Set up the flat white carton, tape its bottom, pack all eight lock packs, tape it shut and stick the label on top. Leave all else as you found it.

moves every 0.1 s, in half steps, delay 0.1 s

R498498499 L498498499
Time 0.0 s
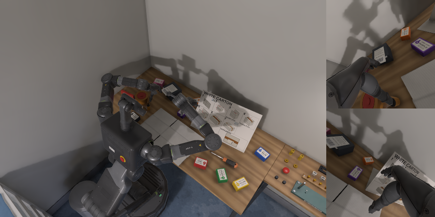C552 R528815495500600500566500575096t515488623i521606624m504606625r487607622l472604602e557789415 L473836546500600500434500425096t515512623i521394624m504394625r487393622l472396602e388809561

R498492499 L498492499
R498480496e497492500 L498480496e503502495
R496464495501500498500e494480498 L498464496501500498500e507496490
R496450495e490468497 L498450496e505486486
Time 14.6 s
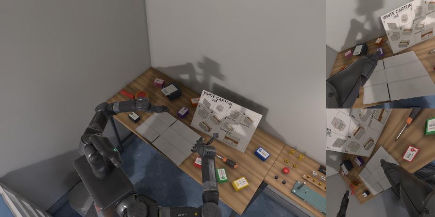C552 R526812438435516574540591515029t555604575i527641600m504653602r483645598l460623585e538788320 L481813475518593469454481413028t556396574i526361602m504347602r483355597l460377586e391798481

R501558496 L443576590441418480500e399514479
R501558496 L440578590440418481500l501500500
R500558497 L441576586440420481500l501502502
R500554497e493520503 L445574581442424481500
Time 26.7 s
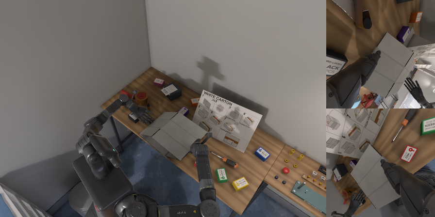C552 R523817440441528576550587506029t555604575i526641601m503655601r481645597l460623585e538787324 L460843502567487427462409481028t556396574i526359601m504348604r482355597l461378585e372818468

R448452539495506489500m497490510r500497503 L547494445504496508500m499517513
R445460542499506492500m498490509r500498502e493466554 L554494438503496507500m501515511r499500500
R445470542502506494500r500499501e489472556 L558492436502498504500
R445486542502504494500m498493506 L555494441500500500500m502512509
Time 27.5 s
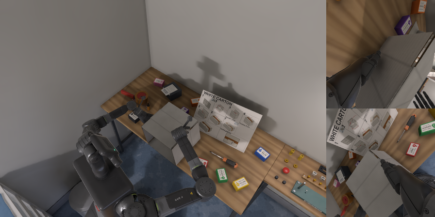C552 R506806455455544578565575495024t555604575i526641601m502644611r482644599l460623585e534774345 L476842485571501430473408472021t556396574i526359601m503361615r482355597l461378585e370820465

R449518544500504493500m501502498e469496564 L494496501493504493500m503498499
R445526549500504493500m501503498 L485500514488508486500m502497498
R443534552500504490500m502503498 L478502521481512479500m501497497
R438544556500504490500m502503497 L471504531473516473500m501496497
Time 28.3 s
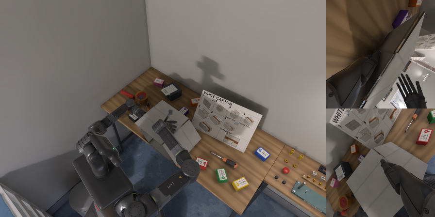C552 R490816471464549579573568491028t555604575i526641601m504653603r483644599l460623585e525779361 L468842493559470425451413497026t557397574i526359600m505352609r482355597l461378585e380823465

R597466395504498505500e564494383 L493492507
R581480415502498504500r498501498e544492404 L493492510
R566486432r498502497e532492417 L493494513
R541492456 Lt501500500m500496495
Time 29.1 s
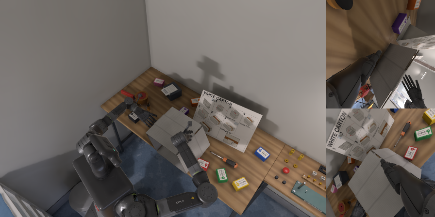C552 R511809449461546580571570494029t555604575i526641600m504654602r484642600l460623585e536778338 L467841495559470425451413496027t557397575i526359600m505350607r482355597l461378585e381822466

Lt499499500
Le513516489
Rr495505494 Le526528481
Rr495505494 Le532532476
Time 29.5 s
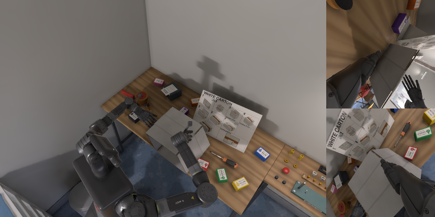C552 R511809449461546580571570494029t555604575i526641600m504654602r484643599l460623585e536778338 L467841495559470425451413496027t556396574i526359600m505350607r482355597l461378585e383825464

Lt500500499e535526478
Rr494506494 Lt499500500e537524480
Lt499500500e540522479
Lt499500500e536518484
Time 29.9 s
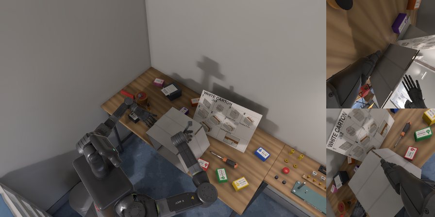C552 R511809449461546580571570494029t555604575i526641600m504654602r484643599l460623585e536778338 L467841495559470425451413496027t557397574i526359600m505350607r482355597l461378585e388828461

Rr494506493 Lt499499500
Lt501500500
Rr494504494 Lt501500500
Rr494502496
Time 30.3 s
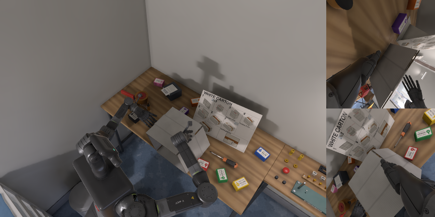C552 R511809449461546580571570495029t555604575i526641600m504654602r483644599l460623585e536778338 L467841495559470425451413496027t556396574i526359600m505350607r482355597l461378585e392831459

Rr493506491 Lt501501500
hold
R503504492502500501500r494508488 L499496494503500500500t499500500
R506512482508496499500 L497482483513492502500
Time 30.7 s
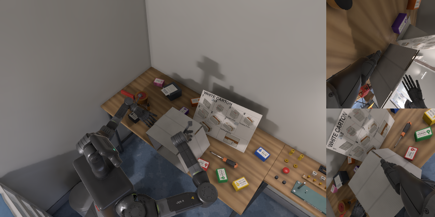C552 R511809449461546580571570495029t555604575i526641600m504654602r483643600l460623585e536778338 L467841495559470425451413496028t557397574i526359600m505350607r482355597l461378585e392831459

R511520471518490496500r494507489 L494466467526484504500i501500500
R514526460523486495500r494507489 L492454453535478506500
R513528455530482489500r496503495 L492452443543472501500i500500499
R511534454537480482500i500500499r497505491 L493452438552468496500
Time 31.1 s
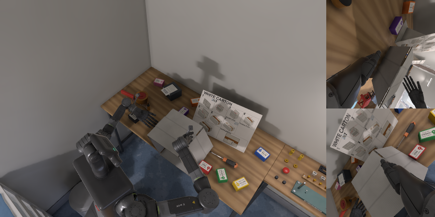C552 R512812445457538582574567508029t555604575i526641600m504654602r480645597l460623585e538784327 L466836489567485428455414476026t556396574i527360601m505350607r482355597l461378585e381838449

R507546459545482475500r498503494 L497462439560466484500i500500499e452546399
R502552467549484469500i500500499r498506489e463620417 L502478442564468472500i500495494
R497556476551490463500i501504495r499503494e438650429 L507498453564474462500
R497562480552494461500r499505489e417658438 L511512461564478459500
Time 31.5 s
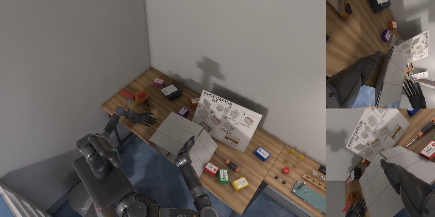C552 R513817439452524585580550531028t555604575i526638603m504654602r480645597l461623585e536796315 L466831480580502440457433440026t555396574i526362603m505350606r482355597l461378585e374844434

R495566487551496463500r500502493l497501499 L513520468560480457500e491522385
R496568492549494466500i500504495r500503493l492501499 L517522470557480458500e471508410
R495572494547494469500r502498504l489501498 L515524472555480458500i501500500e466500431
R495576497544496473500r502496508l487502497 L517524473554480460500e491502437
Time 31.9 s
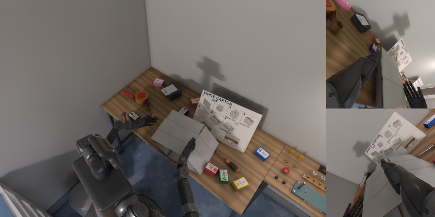C552 R511825436453506588588505547029t555604575i527640601m504654602r480650588l470621588e513830305 L468834472589500454455483412027t555396574i526359600m505350606r482355597l461378585e370849409

R494578498538496478500r502494510l486502497 L519524474548482463500e535508427
R492574504528496488500r501497504l485502497 L523520475540486472500i500500499e552510434
R485568511520494500500l485501497 L528514478528490481500e543506454
R475560521515496510500l489500498 L528508481515494489500e514502480
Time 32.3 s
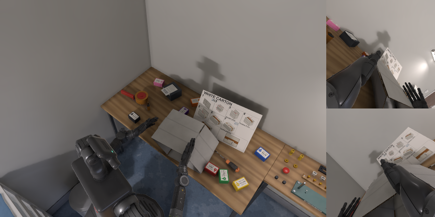C552 R511831434452499587584473546029t555604575i526641600m504654602r482644598l462626582e491844309 L472837466593492463465519408026t555396574i527361603m505350606r482355597l461378585e378850398

R504502508498500503500l491499499 L497500515492502504500i500496496e484498508 B500500500
Li500494493
Rl495498501
Rl499499501
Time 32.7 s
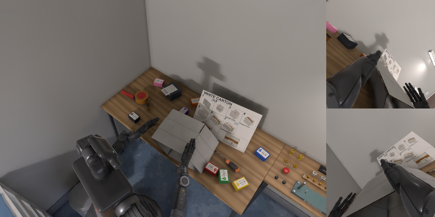C552 R512833434453508588583469547029t555604575i526641600m504654602r482645597l453626580e497841306 L472838468593492464465518408027t555396574i526359601m505350606r482355597l461378585e376850399

Rl500498502 Li500500499
Rl501497504 L498498496
Rl502497504 Li500500499
Rl502497504 Li501496495
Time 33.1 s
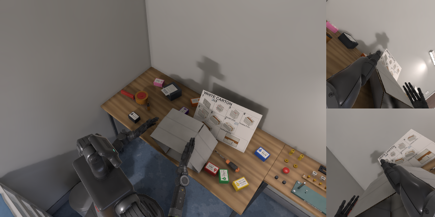C552 R511832435452501588584472547029t555604575i526641600m504654602r482645597l454624583e492844308 L471837467593492463465518408026t555396574i526361602m505350606r482355597l461378585e375850399

Rl502497504
Rl503497503
Rl503498502
Rl504499501
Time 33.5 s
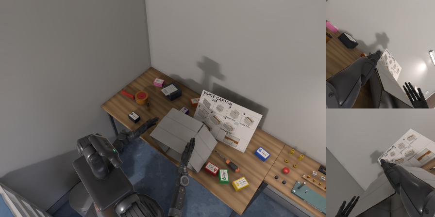C552 R511832435452500588584472546029t555604575i526641600m504654602r482645597l457620587e491844308 L472837467593492463465518408027t555396574i527360601m505350606r482355597l461378585e375850399

R504500498l504499501
R530498482l504499501 Li500497496
R566500459502498501500l501501500
R594504447503496502500l499502499
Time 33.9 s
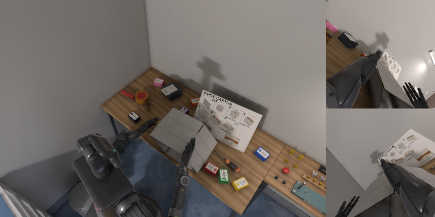C552 R514832433452500588584472546029t555604575i526641600m504654602r482645597l462619588e494843306 L471837467593492463465518408027t555396574i526360601m505350606r482355597l461378585e375850399

R604512447504492505500l498502498
R604516454505490506500l499502498
R604522458504490508500
R602524460504490508500
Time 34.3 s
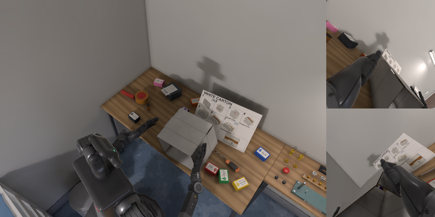C552 R533834423447496585582474550029t555604575i526641600m504654602r482645597l461623586e502838304 L472837467593492463465518408027t555396574i526360601m505350606r482355597l461378585e375850399

R601526462504490508500e538478532
R571518472504494505500
R533508489i500500499
hold
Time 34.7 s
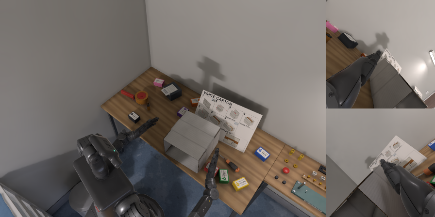C552 R549838416443491582581476554029t555604575i526641600m504654602r482645597l461623585e507835309 L472837467593493463465518408027t555396574i526360601m505350606r482355597l461378585e375850399

R499498502500500500500i500500499
Ri501504495
hold
hold
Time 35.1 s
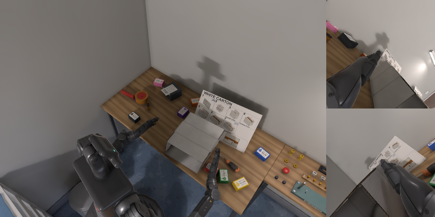C552 R550838416443491582581476554028t555604575i526639603m504654602r482645597l461623585e507835309 L472837467593492463465518408027t555396574i526360601m505350606r482355597l461378585e375850399

Ri500504495
hold
hold
hold
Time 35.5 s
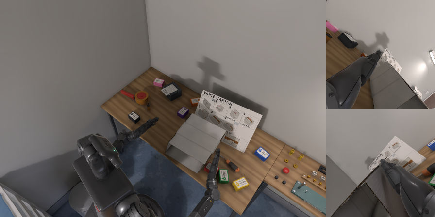C552 R550838416443491582581476554029t555604575i526641601m504654602r482645597l461623585e507835309 L472837467593492463465518408027t555396574i526359601m505350606r482355597l461378585e375850399

hold
hold
hold
L532498483503502500500e495500514
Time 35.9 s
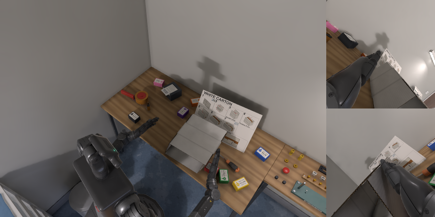C552 R550838416443491582581476554029t555604575i526641600m504654602r482645597l461623585e507835309 L472837467593492463465518408027t555396574i526359601m505350606r482355597l461378585e375850399

R502500501 L564500465506504499500e495500528
R503500502 L585500453506504499500e498500540
L587502451504504501500e514502532
R502498504 L587502451504502501500e536506516
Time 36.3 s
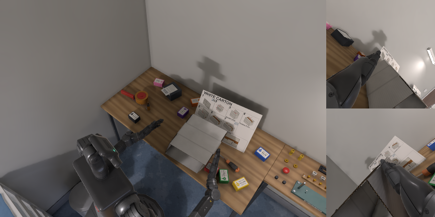C552 R550838416443491582581476554029t555604575i526641600m504654602r482645597l461623585e507835310 L481837462592493461463520409027t555396574i526359601m505350606r482355597l461378585e375850403

L585502453507504500500
R498498506 L583502453
R491498509 L577500454506502499500
R477498518 L570500457503502500500
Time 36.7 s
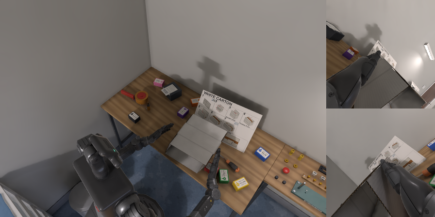C552 R550838417443491582581476554029t555604575i526641600m504654602r482645597l461623585e507835310 L500838451591494459461524411027t555396574i526359601m505350606r482355597l461378585e387852404

R465496524500502500500 L554496465
R449482527495504504500i501503496 L511482491497504505500
R431464527491508506500i501501497 L467466518491508509500
R412452533486508510500m500499501 L439450537487514511500e391474648
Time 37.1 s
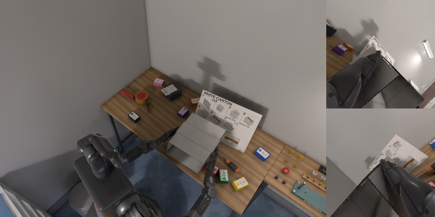C552 R545837421446491584583478552032t555604575i526645596m504655600r482645597l461623585e504837307 L507837447591496458460523411029t555396574i526358599m504346602r482355597l461378585e386851408

R408444540485510511500i500496503r501499501 L432444547485518511500i501498497m500500499
R406440548484510516500i501499499 L432442557482520514500i501498496m501501500e392420681
R409440555483510517500i501496503m500497503r500499502 L436440565482520519500i501498496m501500499e419422637
R414434562479512522500i501499498m500497503r500499502e564452524 L443430572478522524500i501498496m501501500e441422610
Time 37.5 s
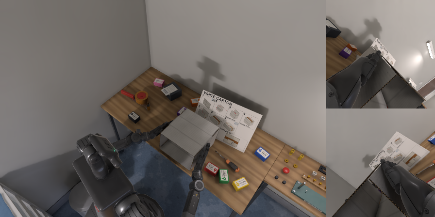C552 R529826429455496589589491545031t555604575i526644596m504655600r482645597l461623585e508833302 L494827457587498451451510413030t555396574i526358598m504346601r482355597l461378585e365839439

R420428563473512527500i501496502m500497504r500499502e570446553 L451424576472522529500i501498496m501500499r501501501e459422599
R437424563463510538500i501499498r500500501e581428575 L469414574464522536500i501498496m501501500r501500501e477402614
R463420559455508546500i501501498m500496504 L490412569455518546500i501499495m501501499r501501501e505394620
R492426556449504554500m499496504 L514418559450512556500i501499495m501501499
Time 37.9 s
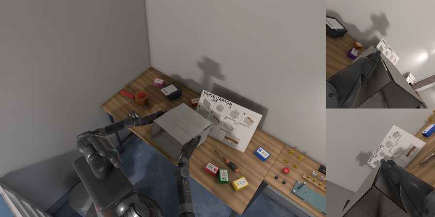C552 R517813440464505593592518534031t555604575i527644594m505656600r482646596l461623585e522821314 L485814472581504441443482420031t555396574i526357598m504345600r482354596l461378585e361822459

R516440550445498559500i501500500m499495505r501497504 L531434549447506563500i501500497m500500498r500501501
R531458547445494564500i500501500r501496504 L543454540448498566500i500501503m500503501r500502503
R539480548443492565500i499500501r501496504 L547478534448490569500i499501503m500502502r500502503
R539502548446490562500i499500502m500495505 L545504530454486568500i499502504m500503503r501504505
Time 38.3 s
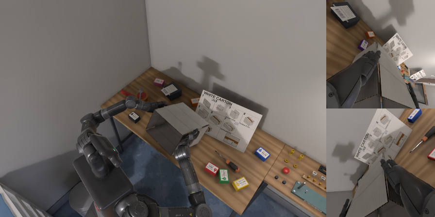C552 R520805450460523589576562518031t555604575i528645593m504654601r482645598l461623585e532800331 L491804483576515437459436435031t555396574i527356595m505344597r482352594l461378585e376808475

R537522548452488557500i499498504m500495506r501500500 L541526525459484564500i499501502m500502503r501504505
R529534543461488548500i500498503m499497505r500501499 L534540517466484554500m499502504r501504505
R520542534470488538500m499497505 L526546509474488543500i500500501r500504505
R511538523481492526500m499495506 L518542503482492529500m499502503
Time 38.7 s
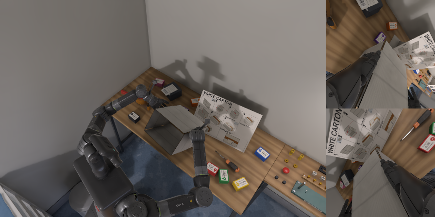C552 R527809457447533578552585500031t555604575i527644596m505654601r483645598l461623585e531793344 L497808488575528440493414450031t555396574i527356597m505346599r483354596l461378585e390803479

R504530515491494516500 L511534498487496515500i500499499m499502503r499504504
R508518499497496508500m500496505 L497522505m499502503r499505505
R524506477m501496504 L477510518494500501500i500501500m499501501
R529500469i500499501m501496504 L471502526i500499499m500503503r499504504
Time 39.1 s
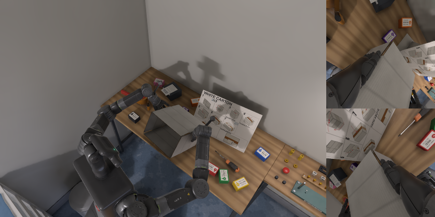C552 R529816460440535572543590492030t555604575i527644596m503653602r483645597l461623585e528792351 L499815490573534441508410457031t555396574i527355596m504346601r483355597l461378585e397802479

R522496476m501500499 L480496518i500501500m500500501r500499500
R505496489502500501500m500503496 Lm500499500r500497497
Li500501501r500497497
R500498497m500502498 Lr500500499
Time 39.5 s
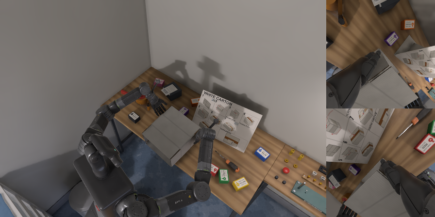C552 R533816456440534572542591493029t555604575i527643597m504652603r483645597l461623585e530792348 L495816493573533440508409459030t555396574i527357597m504347602r482357600l461378585e394802479

Lr500501500
hold
Lr500496495
R499500492504500498500 L495502494502500497500
